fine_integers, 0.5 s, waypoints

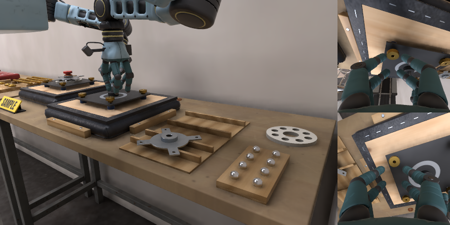R 305 -107 113, 1 0 -100, 29 96 0, 35, tips 19 -26 131, 19 26 131, -19 25 131, -19 -25 131. L 410 40 102, -42 -11 -90, 23 -97 1, 29, tips 18 22 130, 19 -23 131, -19 -16 127, -19 14 127. Base. Camera -182 -669 255, 76 58 -30, 60 -80 -3
30479,-10662,11343,4581,31004,17,3543,1875,-2593,13118,1857,2570,13082,-1857,2541,13112,-1857,-2542,13122,41000,4047,10160,29870,3451,-6794,2884,1839,2242,13021,1857,-2262,13126,-1857,-1556,12741,-1857,1448,12694,0,0,0

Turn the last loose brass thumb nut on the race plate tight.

29635,-10013,11128,2955,31243,26,3576,1877,-2606,13114,1857,2562,13063,-1857,2576,13105,-1857,-2577,13114,40634,3867,12023,30944,5079,-169,3562,1839,2539,13113,1857,-2662,13126,-1857,-2575,13085,-1857,2648,13095,-10,4,0
